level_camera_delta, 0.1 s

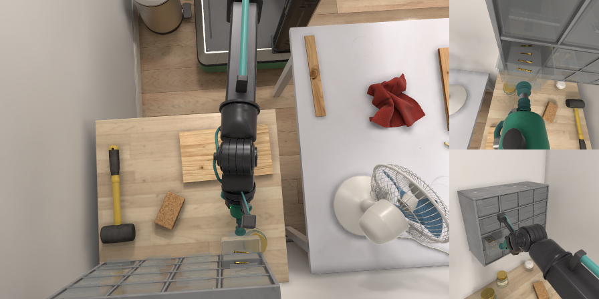R 36 800 -105, 5 57 -82, -92 -30 -26, 40. Camera 2078, 0 100 10, 100 0 0

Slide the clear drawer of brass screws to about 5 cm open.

R501500491500500500500
